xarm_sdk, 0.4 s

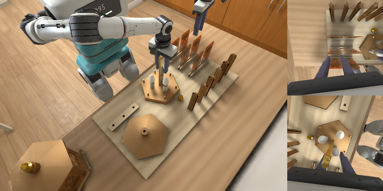R 373 138 124, 0 0 -100, -99 -17 0, 41. L 373 405 211, 0 0 -100, 18 -98 0, 40. Base. Camera 763 -265 781, -43 29 -85, 66 75 -8
right.set_servo_cartesian([372.9, 138.2, 124.1, 179.9, 0.0, -80.3])
right.set_gripper_position(270)
left.set_servo_cartesian([373.4, 404.9, 211.3, -180.0, 0.2, 10.3])
left.set_gripper_position(267)
base.move(0.0, 0.0, 0.0)

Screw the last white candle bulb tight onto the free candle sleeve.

right.set_servo_cartesian([371.5, 137.0, 124.1, 179.9, 0.0, -61.8])
left.set_servo_cartesian([373.4, 405.1, 211.1, -180.0, 0.2, 10.3])
base.move(-0.1, 0.1, 0.0)
